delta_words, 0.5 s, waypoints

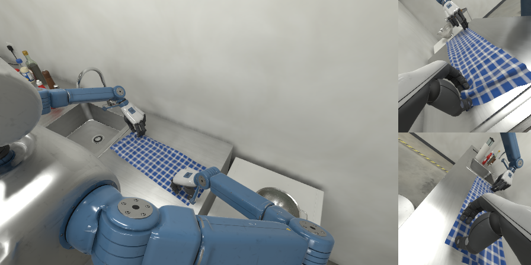R -46 1050 572, -1 100 1, -82 -2 58, 48, tips 21 32 176, 34 101 178, 9 102 177, -14 57 94, -30 55 85. L -380 1067 1019, 0 100 -1, -83 1 55, 28, tips 22 -48 176, 33 -97 177, 9 -97 177, -14 -58 92, -31 -56 83. Camera 1149, 2 72 69, 100 -3 0

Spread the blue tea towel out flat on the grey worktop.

R down 26 tipaway 0t500501500i500501500r500500499l500500500 L left 1 down 3 tipaway 0 open 2t500503501i500500500r500500500l500500500
